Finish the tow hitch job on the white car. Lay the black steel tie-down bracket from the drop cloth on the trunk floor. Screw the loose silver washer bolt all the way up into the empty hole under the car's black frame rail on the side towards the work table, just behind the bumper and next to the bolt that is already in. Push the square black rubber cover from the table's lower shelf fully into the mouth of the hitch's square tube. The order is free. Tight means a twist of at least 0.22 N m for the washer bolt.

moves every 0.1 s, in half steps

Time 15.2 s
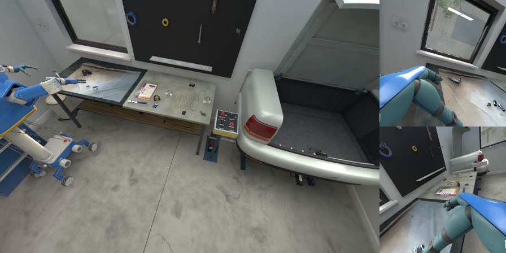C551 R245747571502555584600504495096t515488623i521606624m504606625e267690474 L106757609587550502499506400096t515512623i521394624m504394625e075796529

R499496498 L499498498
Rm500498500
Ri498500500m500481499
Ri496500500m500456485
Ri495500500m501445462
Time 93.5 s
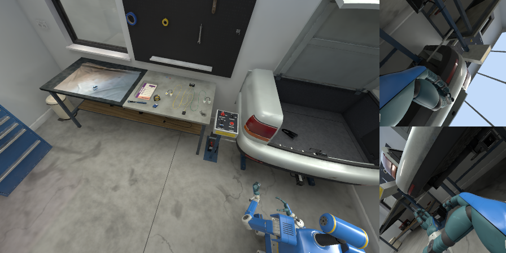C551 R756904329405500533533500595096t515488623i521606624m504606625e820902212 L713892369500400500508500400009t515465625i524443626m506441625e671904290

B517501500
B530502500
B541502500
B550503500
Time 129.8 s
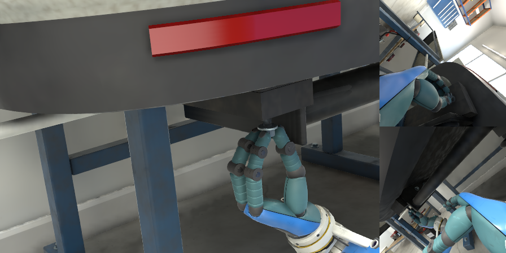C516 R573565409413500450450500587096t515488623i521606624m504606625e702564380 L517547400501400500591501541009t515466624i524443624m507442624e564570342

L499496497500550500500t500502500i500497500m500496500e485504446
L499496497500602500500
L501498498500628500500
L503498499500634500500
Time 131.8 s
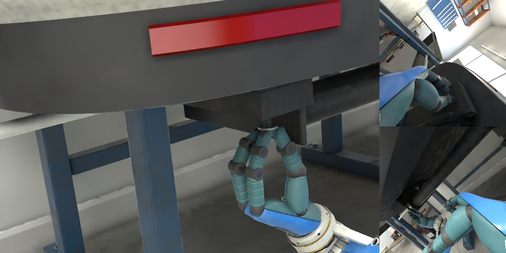C516 R573565409413500450450500587096t515488623i521606624m504606625e702564380 L517547400500400500590500543007t517465623i524442625m505444623e564570342

L496496498502554501500t498502500i500497500m500496500
L498496499501606503500
L501496498499630502500m500499500
L503498499499636502500
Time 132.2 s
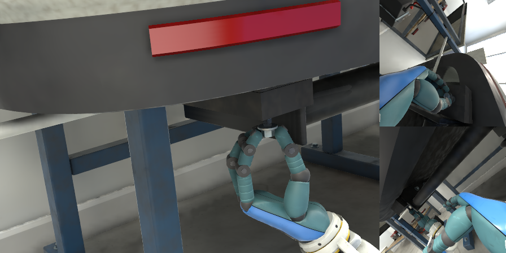C516 R573565409413499450450500587096t515488623i521606624m504606625e702564380 L517547400501400499598501481013t515468624i524440625m505441623e560570328

L503498497497636501500t501498499
L501498498497638501500t500501500i500502500m501500502
L501498498497636501500t500502501i500502501
L501498498497620501500t500502501i500499501m501497502
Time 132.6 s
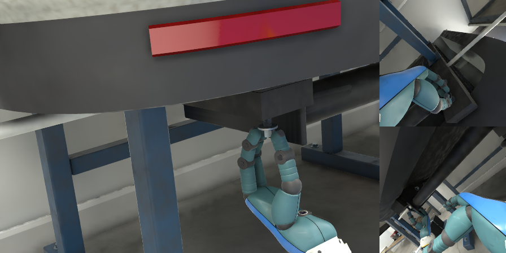C516 R572565409413500450450500587096t515488623i521606624m504606625e702564380 L517547400500400499548501412013t515469624i524441625m506440625e541561309

L501496498499576502500t501491498i499503499m500502499
L501496498500516500500t502480494i498509497m500508497
L502496501502446501500t503475490i498512495m499511495e543532511
L501496503500396500500t502478491
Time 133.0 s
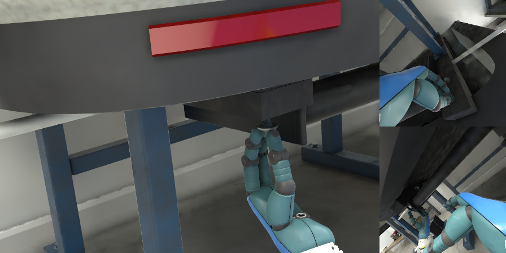C516 R572566409413500450450500587096t515488623i521606624m504606625e702564380 L517547399501400499547501412007t516464623i523442625m506442624e535557307

L501496503500370500500i498512495m499510495
L499498502501364498500t501478491i498511496m500509496
L499498502501362498500
L499498502501362498500t500479491m500508496
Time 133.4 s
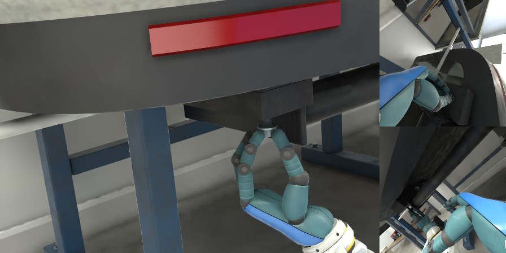C516 R573565409413500450450500587096t515488623i521606624m504606625e702564380 L517547400501400500597501478006t517464623i524443625m506443624e556569320

L497498501501362498500t500480492i498509496m500507497
L497498501501382498500t500482493i498508497m500506497
L499498502501426498500t499483494i499507498m500505498
Lt499484494
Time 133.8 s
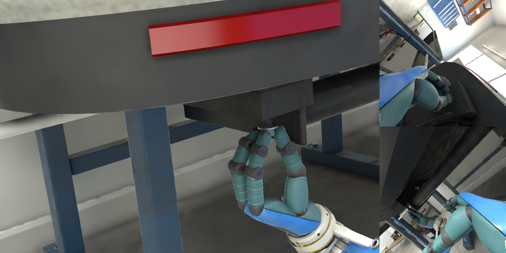C516 R573565409413500450450500587096t515488623i521606624m504606625e702564380 L517547400501400500591501541007t517464624i524443625m506443624e564570342

Lt498485494i499506497m500504498
Lt498487496i499505498
Lt498488496m500504498
Lt498485495i498507498m499505498
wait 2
Lt498486495i499506498
Lt499490497i499504499m500503499
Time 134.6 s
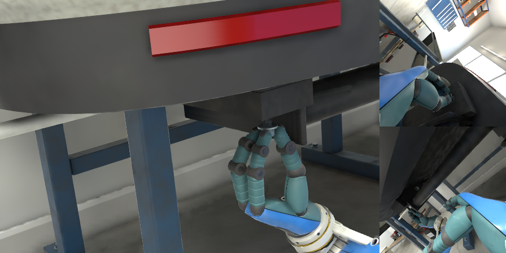C516 R573565409413500450450500587096t515488623i521606624m504606625e702564380 L517547400501400500591501542007t516464624i523443625m506442624e564570342

L496498500499496497500t500497499i500501499m500501499
L496498500499504497500t500501500i500499500m500499500
L496496500499548497500t500503500i500496500m500496500
L498496499500596500500e476506401
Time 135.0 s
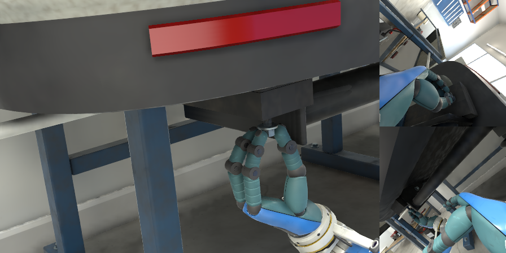C516 R573566409413500450450500587096t515488623i521606624m504606625e702564380 L517547400500400500597500526013t517468624i523440625m506440624e564570340

L501498498500626500500m500498500
L503498499500632500500
L503498499500634500500
L501498498500636500500t499500500i500503500m501503501
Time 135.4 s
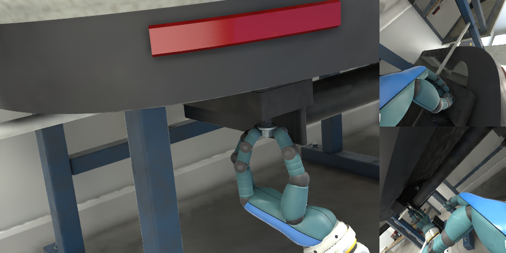C516 R573565409413500450450500587096t515488623i521606624m504606625e702564380 L517547400500400499583500444015t516469624i523439625m506439624e553568317

L501498498500636500500i500499500m501498501
L499498497499624502500t499492498i500502499m500501499
L499498497499584502500t501483495i499507498m499505497
L498498499500530500500t500500501i500502501m500503501
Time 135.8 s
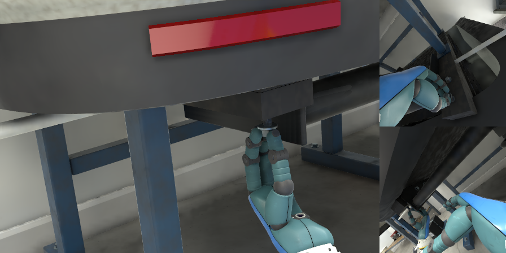C516 R572565409413500450450500587096t515488623i521606624m504606625e702564380 L517547399500400500528500404008t514464623i523441625m506442623e533555306

L501498503500460500500t501494499i500501500m500501500
L501496503500404500500t503485494i499506497m500504498
L500496500500372500500t503481492i499507496m500506496
L499496502500364500500t502481492
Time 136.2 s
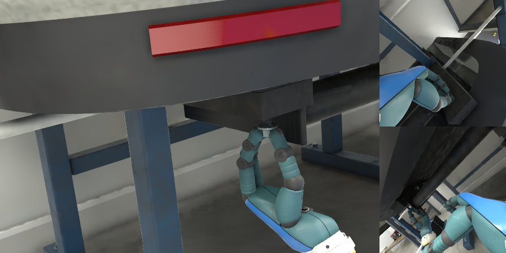C516 R573565408413500450450500587096t515488623i521606624m504606625e702564380 L517547400500400500576500435007t517464623i523442624m506443623e545563310

L497498501500362500500t501480492i498508497m500506497e603552607
L497498501499364497500t501479491
L496498500499364497500t500479491
L496498500499372497500t500485494i499506498m500504498
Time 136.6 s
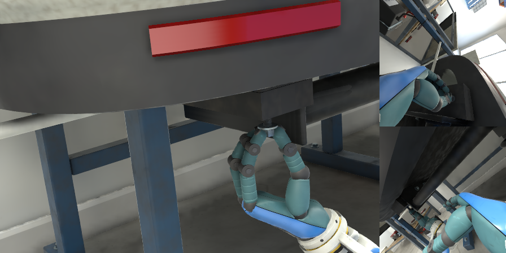C516 R573565409413500450450500587096t515488623i521606624m504606625e702564380 L517547400501400500599501516007t517464623i523442624m506443623e562571331

L497500501501412498500t500496499i500502500m500501500
L498500499501466498500t500501500i500499500m500498500
L496498498501540498500t499502500i500498500m500497500
L499498497502594501500
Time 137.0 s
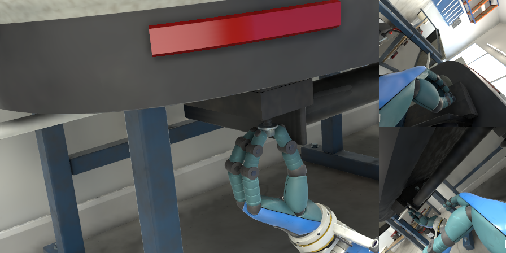C516 R573566409413500450450500587096t515488623i521606624m504606625e702564380 L517547400500400500597500526012t518468624i523440624m506441623e564570340

L501498498502626501500
L503498499502634501500i500500499
L501498498500634500500i500501500e403460380
L501498498500636500500t499501500i501501501m500501502
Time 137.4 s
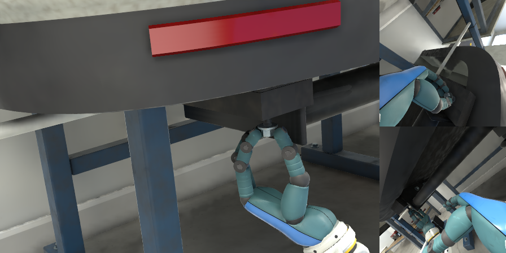C516 R573565409413500450450500587096t515488623i521606624m504606625e702564380 L517547400500400499583500444013t517468624i523440624m506440623e553568317

L499498497499634502500
L501498498499624502500i500497501m500497502
L499496497499584502500t500491498i499502499m500501499
L501496498500530500500t501482495i499507498m500506497
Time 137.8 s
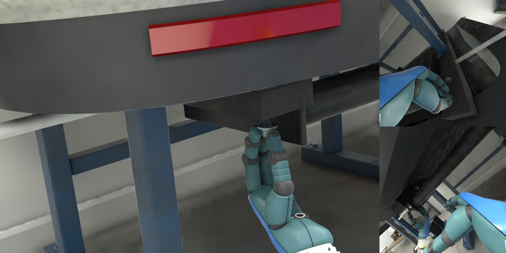C516 R572565409413500450450500587096t515488623i521606624m504606625e702564380 L517547400500400500528500404012t515467623i523441625m506439625e533555307

L502496501500458500500t502475491i498512496m499511495
L501496503500404500500m499512494
L499496502500374500500m499513494
L497496501500364500500
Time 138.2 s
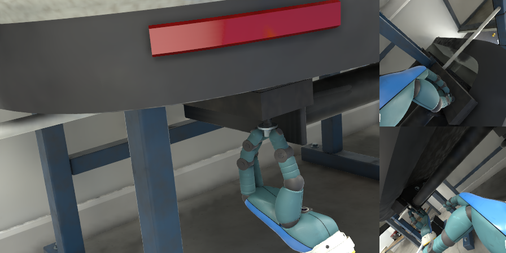C516 R572565408413500450450500587096t515488623i521606624m504606625e702564380 L517547400500400499577501436006t517464623i523443624m505445623e545563311

L497496501498364499500t501478491i499510496m500506498
L497496501499364497500m500504498
L497498501501364498500
L497498501501374498500t498485495i498507498m500502499
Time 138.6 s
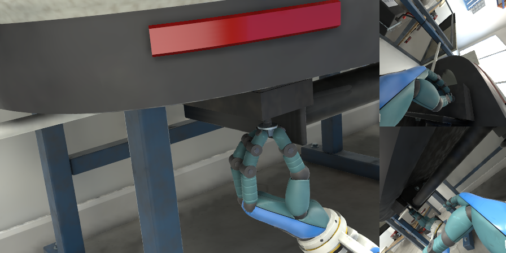C516 R573565409413500450450500587096t515488623i521606624m504606625e702564380 L517547400500400500598500517004t519464623i524443624m505446623e563571332

L497498501501414498500t499496499i499502500m500501500
L497498501501468498500t500502500i500499500m500499500
L498496499500540500500t499503500i500497500m500497500
L498496499500596500500e475508399
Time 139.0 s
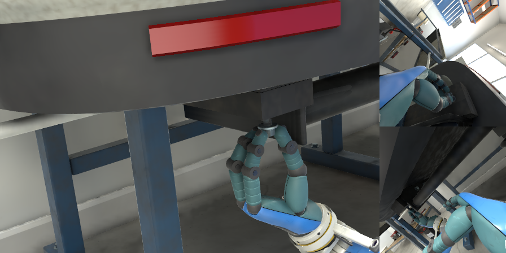C516 R573566409413499450450500587096t515488623i521606624m504606625e702564380 L517547400500400500596500526010t519467624i524441625m505444623e564570340

L501498498500626500500
L501498498500634500500m500499500
L502498496500634500500
L501498498500636500500t497501500m501496502
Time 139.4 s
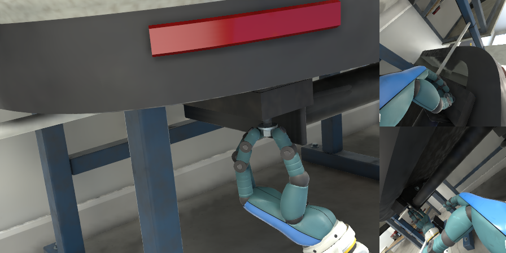C516 R572565409413500450450500587096t515488623i521606624m504606625e702564380 L517547400500400500583500444012t518468624i524440625m505442623e553568317

L503498499500636500500t497495499i500502499m501498501
L501498498500624500500t499486496i499506498m501503499
L499498497500584500500t501477492i498510497m500509496
L498498499499530502500t503478492i498509497
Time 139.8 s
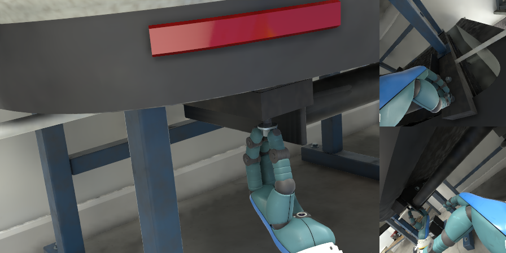C516 R572565409413500450450500587096t515488623i521606624m504606625e702564380 L517547400499400500528499404007t514464623i523442624m506443623e533556306

L499498502501460503500t504479492i498510497m499507498
L499498502501404503500t505478491i498511496m499508497
L499496502500372500500
L497496501500362500500i498512495
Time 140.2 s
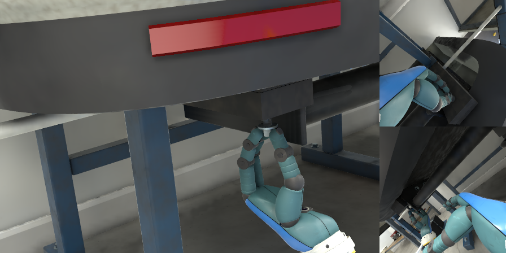C516 R573565409413500450450500587096t515488623i521606624m504606625e702564380 L517547400500400500576500435005t518464623i523442625m505446622e545563310

L497498501501362498500t501478492i498512496m500505498
L496498500501362498500t499480492m501503499
L496498500499362497500e561512636
L496498500499372497500t498483494i498509497m501501500
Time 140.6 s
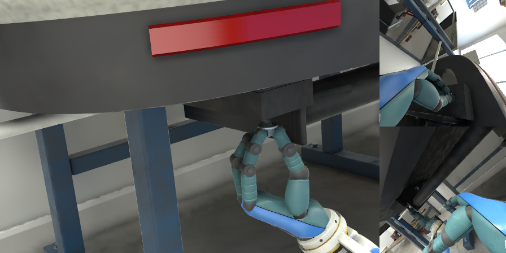C516 R573565409413500450450500587096t515488623i521606624m504606625e702564380 L517547400501400500599501516004t519464623i524443625m506447623e562571331

L498498499502414496500t497487495i499507497m500499500
L498498499502460496500t496489497i499505498m500498501
Lt495492497i499504498m500497501
Lt495493498
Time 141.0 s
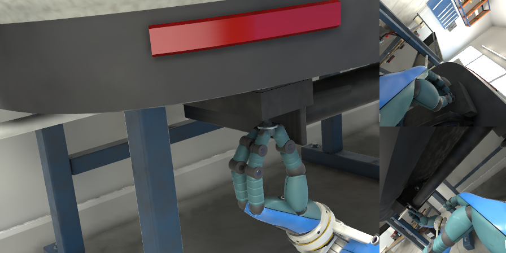C516 R573565409413499450450500587096t515488623i521606624m504606625e702564380 L517547400500400500591500541006t517464624i524442625m506445624e564570342

hold
Lt497490497i499506499m500501500
Lt498486495i499507498m500503499
hold
Lt498487496
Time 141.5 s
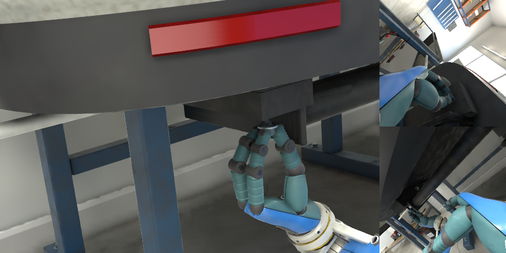C516 R573565409413500450450500587096t515488623i521606624m504606625e702564380 L517547400500400500591500541006t516465624i524443625m506445624e564570342

L498498499500496500500t498491498i499504499m500501500
L498498499498492499500t499497499i499501500
L498498499498498499500t500501500i500499500m500499500
L498498499500540500500t500503500i500497500m500497500
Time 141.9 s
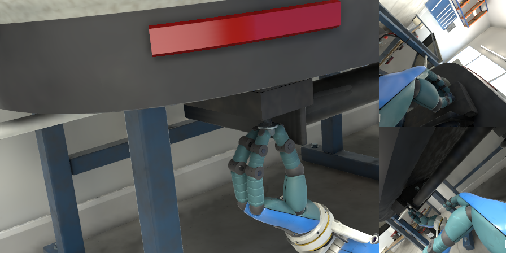C516 R573565409413500450450500587096t515488623i521606624m504606625e702564380 L517547400500400500591500542008t516466624i524442625m506445624e564570343

L499498497500590500500t500503500i500496500m500496500
L501498498500622500500
L503498497501632498500t500501499m500498500
L503498499501634498500
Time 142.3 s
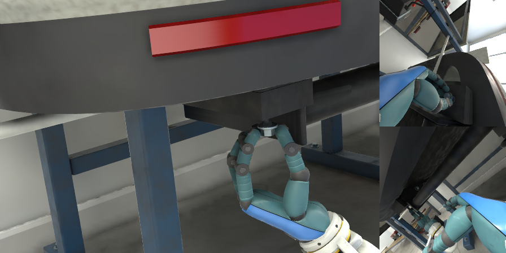C516 R573565409413500450450500587096t515488623i521606624m504606625e702564381 L517547400500400500597500477015t516470624i524439625m506441624e559570323

L503498497500636500500t500499500i500501500m501498501
L501498498499634502500t500493499i499503499m500501500
L501498498500626500500t501484496i499507498m500505498
L499498497500588500500t502477492i498510496m499510496
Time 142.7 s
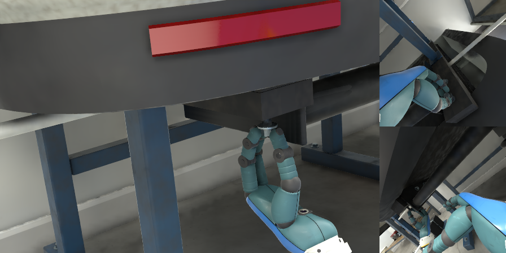C516 R572565409413500450450500587096t515488623i521606624m504606625e702564380 L517547400500400500545500411010t515466623i523441624m506441624e538559307

L498498499500536500500t503477491i498510496m500509496
L499498502500464500500t504478491i498510496
L499498502500408500500i498511496m500507497e580556527
L497496501500374500500t504478491
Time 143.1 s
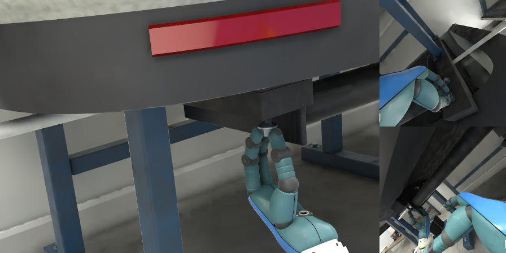C516 R573565408413500450450500587096t515488623i521606624m504606625e702564380 L518547400500400500551500414006t515464623i523442624m506444623e540560307

L497496501500364500500
L496498500500364500500
L496498500500362500500
L496498498500360500500t502479492m500505498
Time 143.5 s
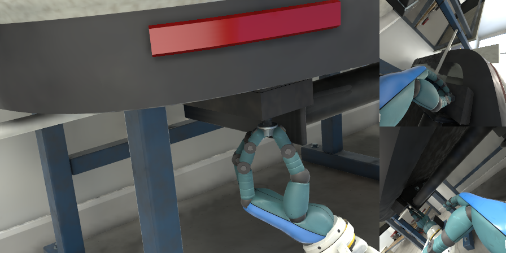C516 R573565409413500450450500587096t515488623i521606624m504606625e702564380 L517547400501400500598501483006t516464623i523442624m506445623e559570325

L496498498501368498500t502484494i499507497m500503498
L498498499502408496500t500494498i500502499m500501499
L498498499502460496500t500501500i500499500m500499500
L499498497501532498500t499503500i500497500m500496500
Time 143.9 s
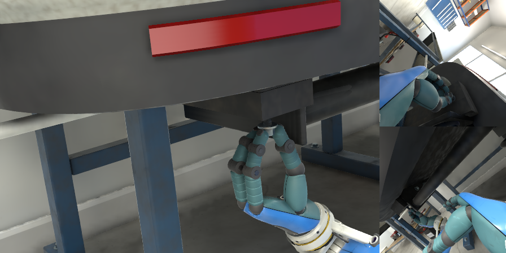C516 R573566409413500450450500587096t515488623i521606624m504606625e702564380 L517547400500400501591500542008t516466624i523441624m506445623e565570343

L499498497502588501500
L502498496502624501500
L503498497501634498500i500501500e432484366
Re499500493 L503498497498636499500i500501500
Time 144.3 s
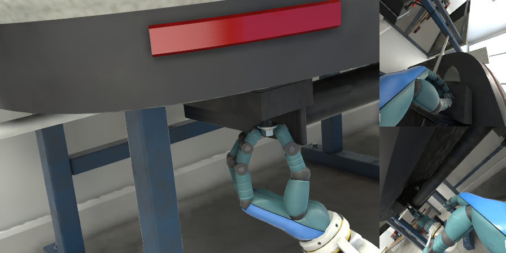C516 R573565409413499450450500587096t515488623i521606624m504606625e702564381 L517547400500400499597500477014t515469624i523439624m506441623e559570323

L503498499500636500500t500501501i501502501m500500503
L501498498500634500500
L501498498500626500500t500499500i500498500m500497501
L499496497500588500500t501491498i499502499m500501499
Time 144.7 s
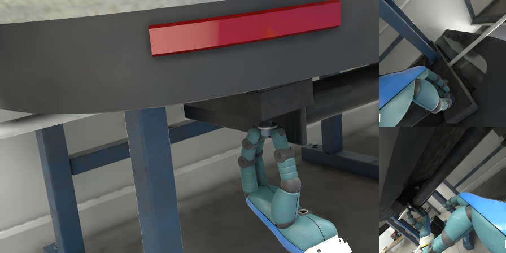C516 R572566409413500450450500587096t515488623i521606624m504606625e702564380 L517547400499400500545500411014t515469624i524440625m506441625e537558307

L500496500500536500500t502482495i499507498m500506497
L502496501500464500500t503475491i498512497m499511496
L501496503499408502500t503476491i498510497m499511496
L499498502500374500500t502476490
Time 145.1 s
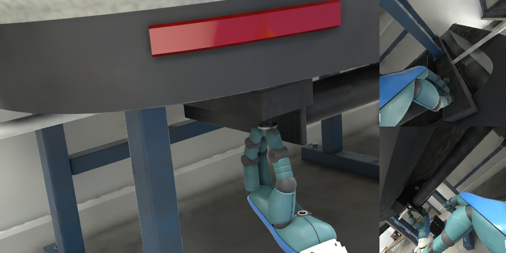C516 R572566408413500450450500587096t515488623i521606624m504606625e702564380 L517547400500400500551500414006t518464624i523443625m506443624e539560307

L499498502500364500500t500478491m500508496
L499498502498362499500t498482493i499508497m500506497
L497498501498362499500t497485494i499506497m500504498
L497498501499360497500t496488496i500504499m500503499
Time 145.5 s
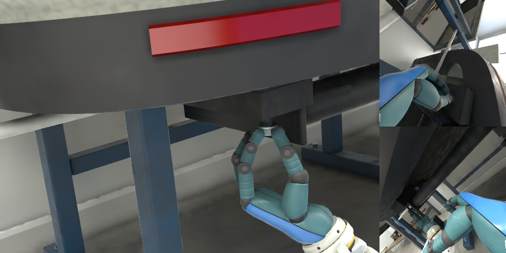C516 R573565409413500450450500587096t515488623i521606624m504606625e702564380 L517547400501400500598501483006t518464624i523443625m506444624e559570324

L497498501501368498500t497491497i500503499m500502499
L499498502502408496500t499496499i500501500m500501500
L499498502502460496500t501500500i500498500m500499500
L498498499499532497500t500502500i500496500m500497500
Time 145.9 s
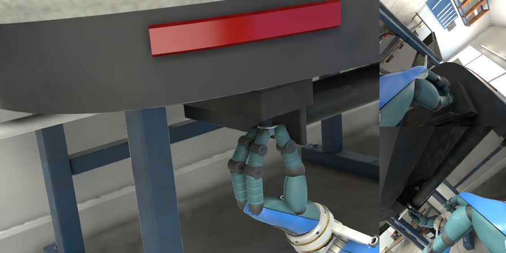C516 R573566409413500450450500587096t515488623i521606624m504606625e702564380 L517547400501400500591500542008t519466624i524442625m506443624e565570343

L498496499501588498500t499503500i500496500m500496500e474508405
L501498498500622500500
L503498499501634498500e423482366
L503498497500634500500t500500499
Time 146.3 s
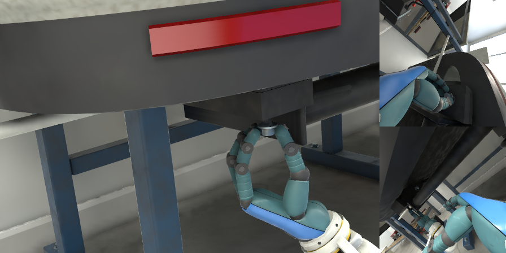C516 R573566409413500450450500587096t515488623i521606624m504606625e702564380 L517547400500400500597500476015t518469624i524438625m506439624e557570323

L503498499500634500500t497496500i500503501m500502501e382440399
L501498498500634500500t498493499i500501500m500501500
L499498497500626500500t499485496i499505498m500505498
L499498497500588500500t502477491i498509496m500508495
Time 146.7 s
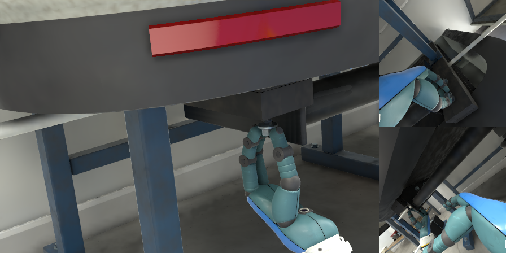C516 R572565409413500450450500587096t515488623i521606624m504606625e702564380 L517547400499400500545500411010t515465624i523441625m506440625e535557308

L498496499499536502500t503477490i498509496m499511494
L499498502499466502500t504477491i499509497m499513494
L499498502501408503500
L499498502502374501500e609576551
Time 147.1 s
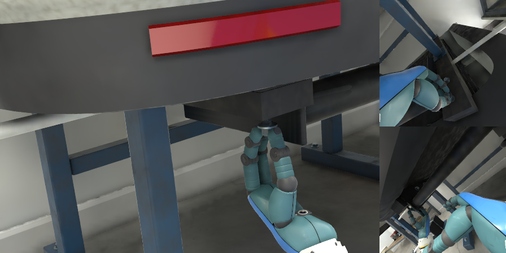C516 R573565408413500450450500587096t515488623i521606624m504606625e702564380 L517547400500400500551500414008t516464624i524442624m505440625e537558308

L497498501500364500500
L497498501500362500500
L497498501501362498500
L496498500501362498500
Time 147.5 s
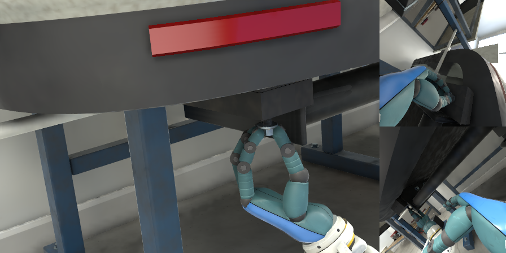C516 R573565409413500450450500587096t515488623i521606624m504606625e702564380 L517547400501400500599501483008t516464624i524442624m505441625e556569324

L498498499501370498500t501479491i498507497m500510495
L498498499501410498500
L498498499501458498500t500480492i498506498
L499498497501488498500t500480492i499508497
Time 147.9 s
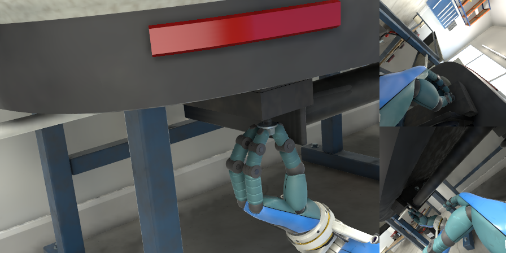C516 R573565409413500450450500587096t515488623i521606624m504606625e702564380 L517547400500400501591500542008t517464624i523442624m505441625e562570342

Lt500478491m500511495
hold
Li498508497
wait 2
Lt499479492
Lt499481493i499507498m500509496
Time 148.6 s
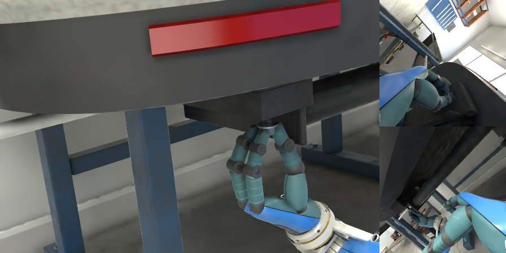C516 R573565409413500450450500587096t515488623i521606624m504606625e702564380 L517547400499400501591500542008t517464624i524442624m505441625e562570342

L499498497502498501500t499491497i499503499m500504498
L499500497502496501500t500501500i500499500m500499500
L499500497502528501500t500502500i500497500m500497500
L499498497502578501500t501502500i500497500
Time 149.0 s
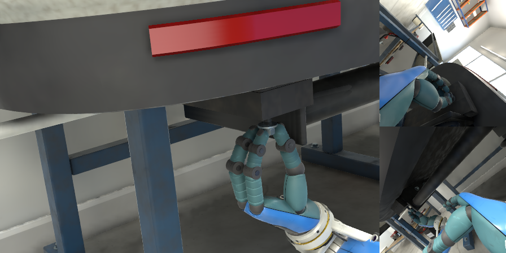C516 R573565409413500450450500587096t515488623i521606624m504606625e702564380 L517547400500400500592500539012t517467624i524440624m505440625e562570341

L502498496502616501500e461500380
L503498497500632500500i500501500
L503500497499636502500
L503498499499634502500t498500500i500499501m501501500
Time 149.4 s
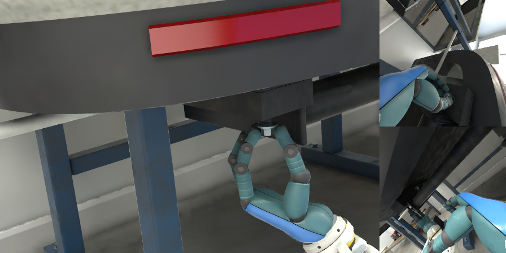C516 R573565409413500450450500587096t515488623i521606624m504606625e702564380 L517547400500400499592500462014t517468624i524440624m505438625e552568319

L501498498499636502500i500500501
L501496498499634502500t499493498i499501500m500502499
L499498497500600500500t499498500i500501500m500501500
L500498500500554500500t501491498i499504499m500504499
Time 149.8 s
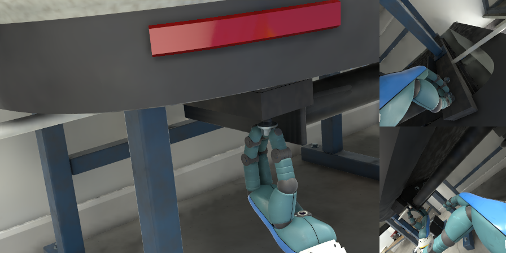C516 R572565409413500450450500587096t515488623i521606624m504606625e702564380 L517547400500400500535500406012t515466624i523440625m506440624e532555307

L500498500500486500500t502483494i499508497m500508497
L499496502500424500500t503477491i498511496m499510496
L499496502500382500500m499508496
L499498502500366500500t503477491i499511496
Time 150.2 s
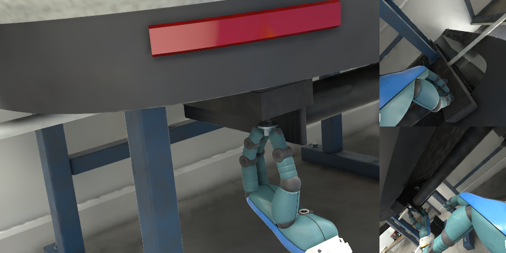C516 R573565409413500450450500587096t515488623i521606624m504606625e702564380 L517547400500400499562501422006t515464623i523442624m505444623e541561309

L497498501500362500500i499511496m500506497
L497496501501362498500
L496496498501362498500t501479491i498510496m500505498e570522629
L496498498502364496500t501481493i498508497m500504499
